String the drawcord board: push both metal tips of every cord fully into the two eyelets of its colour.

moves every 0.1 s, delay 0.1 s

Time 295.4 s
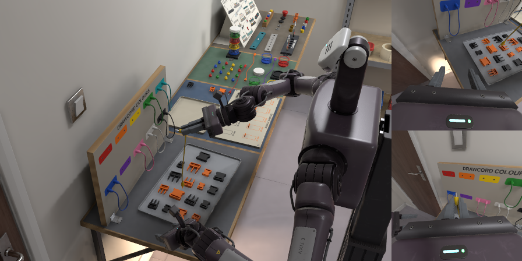C540 R493746546406534492492500600010e602746615 L479801487454564562580500560056e554744382

R509499519 L521506545497507498500
R507499514 L521506545497506498500
R505499509 L521506545497506498500
R503499505 L520507544497506498500
L520507544497506498500
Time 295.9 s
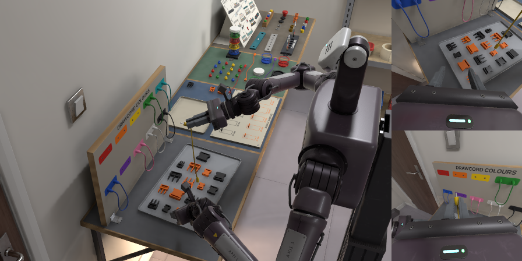C540 R496746553406534492492500600010e610742619 L491805512464569563587500549056e548762398

L521506544497506498500
L521506543497506498500
L520506541497505498500
L518506539497505499500
L514504529497504499500
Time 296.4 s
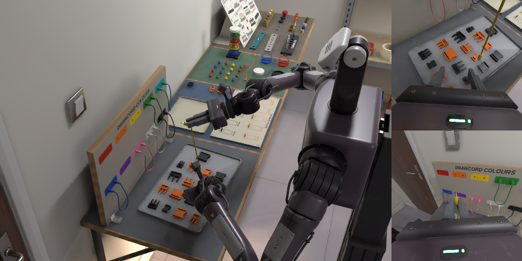C540 R496746553406534492492500600010e610742619 L502809535473574562592500540056e543773419

L510502518498503499500
L505501509
hold
L501499499
L501499499
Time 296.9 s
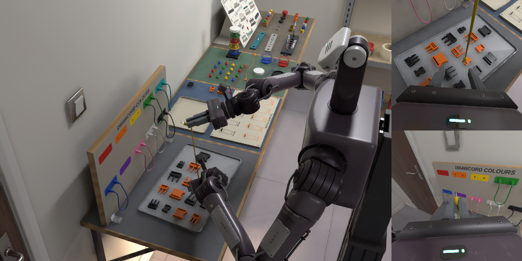C540 R496746553406534492492500600010e610742619 L505810541476575561593500537056e542775425

hold
hold
hold
hold
R501500498 L500500498
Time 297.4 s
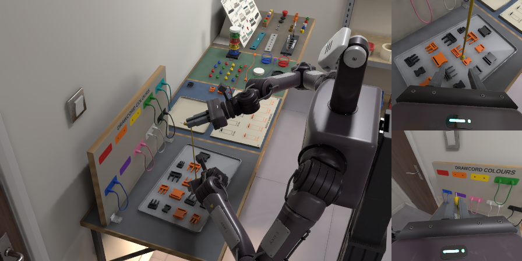C540 R496746553406534492492500600010e610742619 L505810541476575561593500537056e542775425

hold
L500500499
hold
hold
hold
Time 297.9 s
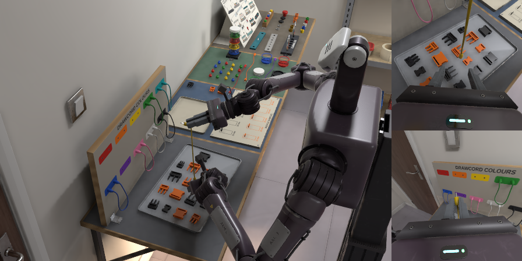C540 R496747553406534492492500600010e609743619 L504810540476575561593500537056e542775424

hold
hold
hold
hold
hold
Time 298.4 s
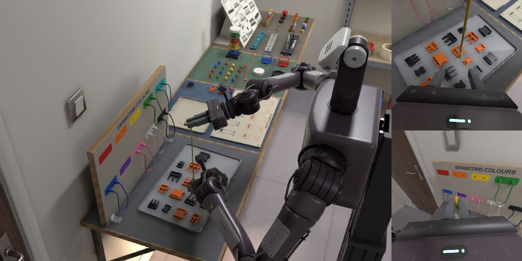C540 R496747553406534492492500600010e610743619 L504810540476575561593500537056e542775424

hold
hold
hold
hold
hold
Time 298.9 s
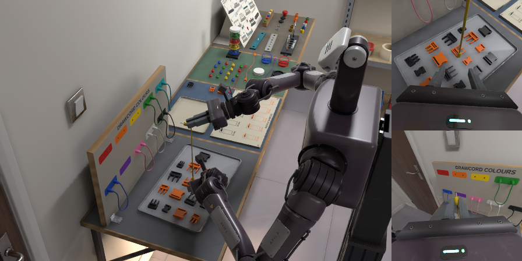C540 R496747553406534492492500600010e610743619 L504810540476575561593500537056e542775424

hold
hold
L500499500500500500470
L499500503
L498500508
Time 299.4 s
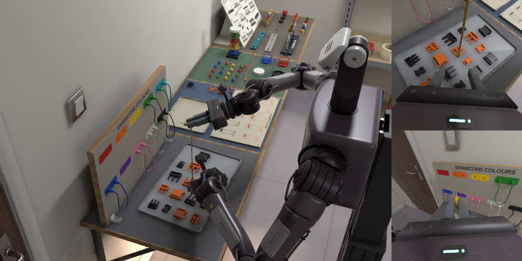C540 R496747553406534492492500600010e610743619 L504810541476575561593500537056e542775425

L496501514
L494502519
L493502520
L494502518
L495502514
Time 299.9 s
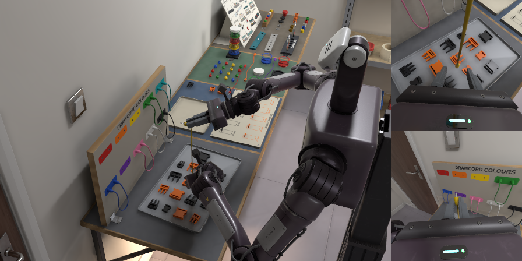C540 R496747553406534492492500600010e609743619 L501812551476575561593500537034e539776435

L496503511
L497501508
L498501505501500500474
hold
hold
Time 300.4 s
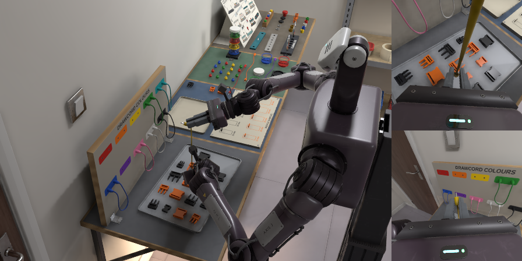C540 R496747553406534492492500600010e610743619 L499813555476575561593499537011e538776439

hold
R500499499 L500499498500500501500
R498500500499500499500 L497496497499503503500
R496500502498501499500 L493491494499507506500
R493501505497502497500e492498500 L486485490499511510500
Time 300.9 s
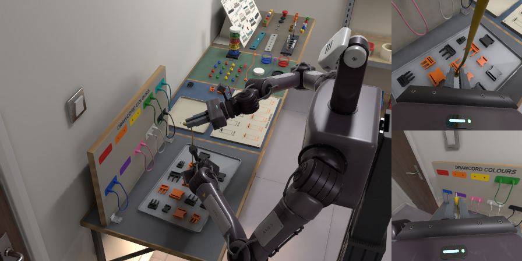C540 R495747553406534492492502600010e609743618 L497811554475574562594504532011e536774437

R491503507495503496500 L481480486499516514500
R489503508495503495500 L478477485499518517500
R488503508495504495500 L478476484499519519500
R488503509495504495500 L477475483498519520500
R488503508494504495500 L477475484498518520500
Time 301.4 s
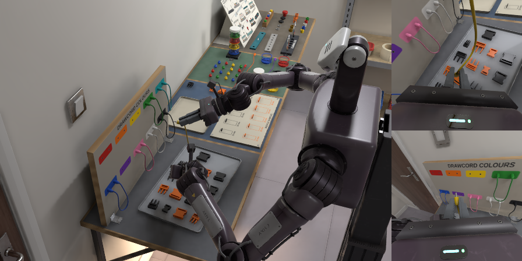C540 R488749558409542494499512599010e603743617 L485799547474567569593536500011e528766427

R488503509494504495500 L478476485498518520500
R488502510495505495500 L478476486498518520500
R488503510494505495500 L479475489498517520500
R487504510494505495500 L481475494498516521500
R485504512494506494500 L484476501498516522500
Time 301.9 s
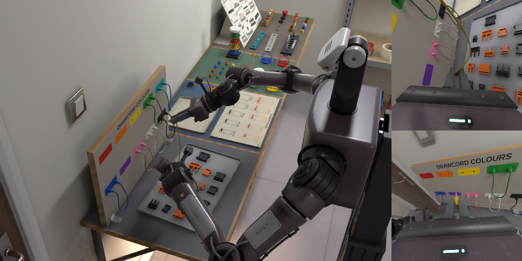C540 R481751564413549497509523597010e595744614 L473786541473559576567568470010e523756420

R485504513493507494500 L486476506498516522500
R484504513493507494500 L487476507498515522500
R484504513493506494500e483496493 L487475507498515522500
R485504512493506494500e483495493 L487475507498515522500
R485503512493507494500e482496492 L486475507498514523500
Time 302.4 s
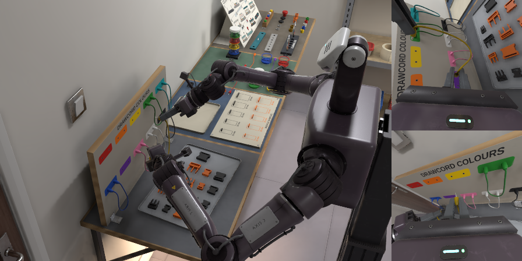C540 R472754572419559500525534591010e586743611 L464773545474551582522586454010e517749421

R483502512494507495500 L487476508499513523500
R482502512496505496500 L487475508499513523500
R481501510497503498500 L488476507498512523500
R482500508 L489478506498510521500
R486499506 L492483504499508516500
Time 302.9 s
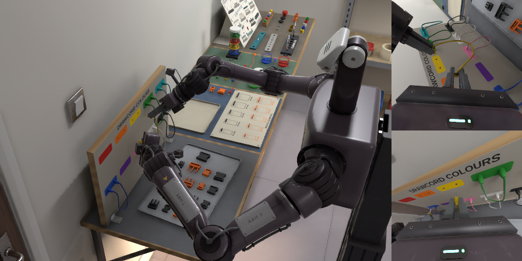C540 R461756578423564501534539585010e578741606 L457760549474541587474584452010e513743424

R491499504 L495488503499505510500
L498494501500502505500
hold
hold
hold
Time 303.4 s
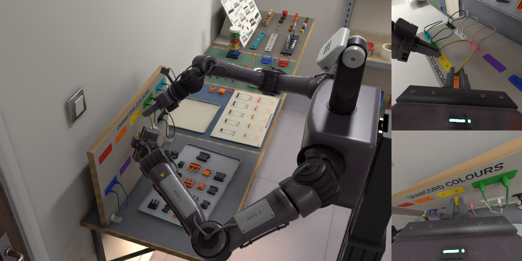C540 R458755579423564501534539586010e577740606 L455758550474539588463581454010e512742424

R501499500
hold
hold
hold
hold
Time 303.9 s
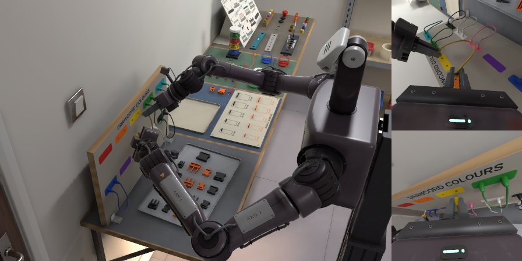C540 R458755579423564501534539586010e577740606 L455758550474539588464581454010e512742424

hold
hold
R500499500
R499499501500501499500
R498499502
R498500502
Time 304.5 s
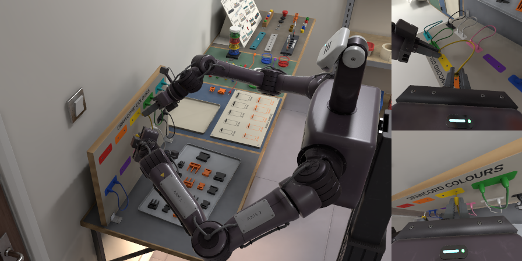C540 R457755580424564502535539585010e576739605 L455758550474539588464581454010e512742424

R499500501
R500499500
R500499500
R499499501
R499499501
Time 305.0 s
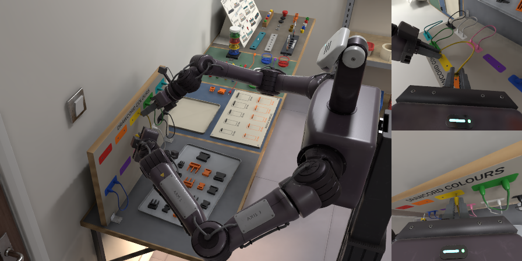C540 R456756580424565502535539585010e575739605 L455758550474539588464581454010e512742424

R499499501
R498499501
R497499501
hold
hold
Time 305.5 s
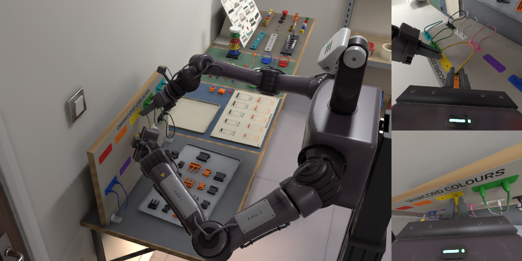C540 R456756581424565502535539585010e574739604 L455758550474539588464581454010e512742425

hold
hold
hold
R500499500
R498499501
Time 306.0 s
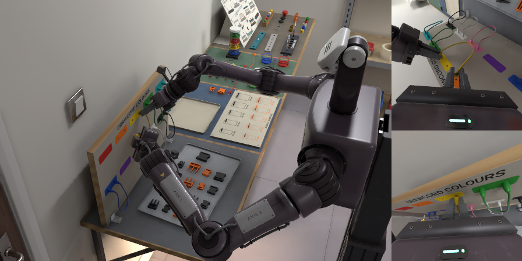C540 R455756581424565502535539585010e574739604 L455758550474539588464581454010e512742425

R495499502
R495499502
R494499503
R493499503
R492499503
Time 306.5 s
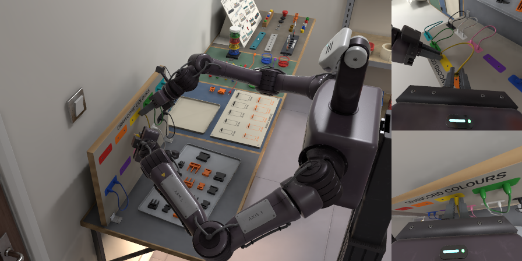C540 R455755581424565501535539585010e573738604 L456757550474539588463581454010e512742425

R491499504
R493499504
R493499504
R491499504
R490499505
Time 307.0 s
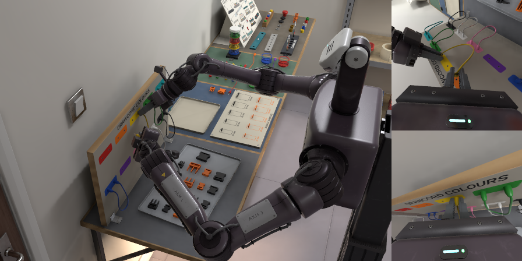C540 R453756581425566501535538586010e572738603 L456757550474539588463581454010e512742425

hold
R493499504
R496499503
hold
hold
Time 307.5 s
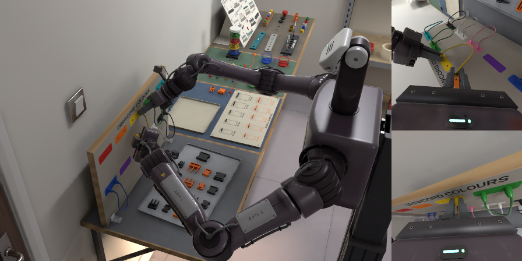C540 R453756582424566501535539586010e572738603 L455757550474539588464581454010e512742425

R496499502
hold
hold
R498499502
R500499501
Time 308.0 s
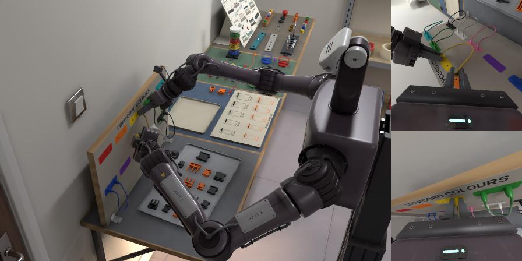C540 R453756582424565501535539585010e572738603 L455757550474539588464581454010e512742425

R501499500
hold
hold
R502499499500500500500
hold
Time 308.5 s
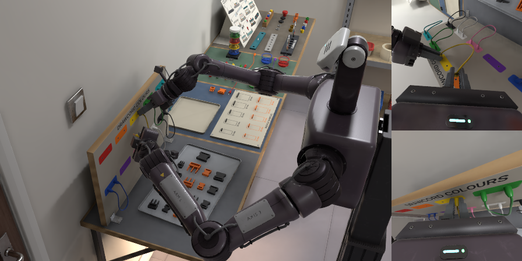C540 R453756582424565502535539585010e573738604 L455758550474539588464581454010e512742425

hold
hold
R502499500500500500514
hold
hold
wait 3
